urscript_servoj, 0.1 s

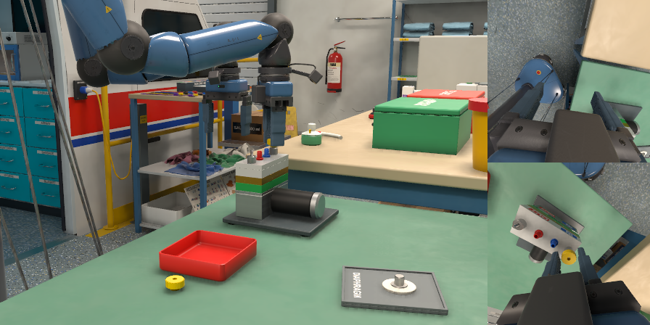R joints -25 24 78 0 -103 -167, 536 -7 159, 0 0 -100, -21 98 0, 36. L joints -2 2 107 0 -109 60, 445 201 151, 0 0 -100, 85 -53 0, 94. Torso joints 801. Base. Camera 386 -1166 347, 7 98 -20, 100 -7 0
servoj([-0.4294, 0.4241, 1.3676, 0.0005, -1.7913, -2.9223]) # right
rq_move(158) # right
servoj([-0.0420, 0.0418, 1.8689, -0.0008, -1.9076, 1.0526]) # left
rq_move(0) # left
set_torso([0.801])
set_base([0.000, 0.000, 0.0000])

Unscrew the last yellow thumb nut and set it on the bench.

servoj([-0.4294, 0.4239, 1.3679, 0.0002, -1.7907, -2.9185]) # right
set_base([0.000, 0.000, -0.0002])
